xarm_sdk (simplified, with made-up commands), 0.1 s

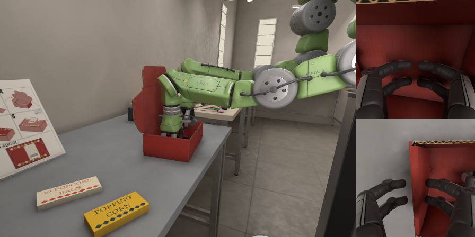R 523 -109 36, 1 11 -99, 5 99 11, 32, tips 18 -24 129, 18 25 129, -18 25 129, -18 -23 129. L 533 41 -2, 1 -15 -99, 5 99 -15, 9, tips 18 11 126, 18 -14 129, -18 -14 130, -18 10 126. Base. Camera 344 706 300, 24 -94 -25, -97 -25 2
right.set_servo_cartesian([522.7, -108.8, 36.5, 173.8, 0.4, 177.3])
right.set_gripper_position(218)
right.move_thumb(18.4, -23.8, 129.4)
right.move_index(18.4, 24.6, 128.8)
right.move_middle(-18.4, 24.7, 128.6)
right.move_ring(-18.4, -23.4, 128.7)
left.set_servo_cartesian([533.3, 41.2, -2.1, -171.7, 0.8, 177.1])
left.set_gripper_position(62)
left.move_thumb(18.5, 11.2, 126.2)
left.move_index(18.4, -14.1, 129.5)
left.move_middle(-18.4, -14.1, 129.9)
left.move_ring(-18.4, 10.5, 126.5)
base.move(0.0, 0.0, 0.0)

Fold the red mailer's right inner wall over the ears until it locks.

right.set_servo_cartesian([524.5, -110.9, 30.3, 176.8, 0.1, 176.8])
right.set_gripper_position(191)
right.move_thumb(18.4, -21.8, 129.4)
right.move_index(18.4, 20.6, 128.8)
right.move_middle(-18.4, 20.7, 128.6)
right.move_ring(-18.4, -21.4, 128.7)
left.set_servo_cartesian([528.9, 42.1, -21.0, -170.0, -0.1, 177.0])
left.set_gripper_position(92)
left.move_thumb(18.4, 15.0, 130.3)
left.move_index(18.4, -14.9, 130.3)
left.move_middle(-18.4, -14.8, 130.6)
left.move_ring(-18.4, 15.6, 130.0)
base.move(0.0, -0.1, 0.0)
